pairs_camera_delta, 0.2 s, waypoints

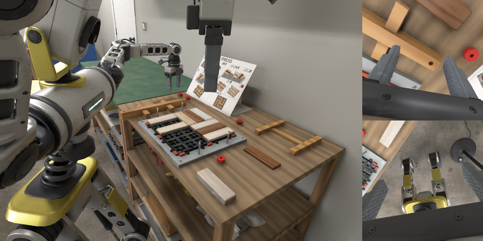R 54 -86 395, -2 89 46, -10 46 -88, 110. L -41 -195 1229, -2 89 46, 62 -35 70, 64. Base. Camera 1364, 2 -89 -46

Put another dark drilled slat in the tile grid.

L: position x=-2 y=-9 z=+18 rotation rx=+0.8 ry=-15.6 rz=-8.3 | base forward=+0 left=+0 turn_left=+0.0
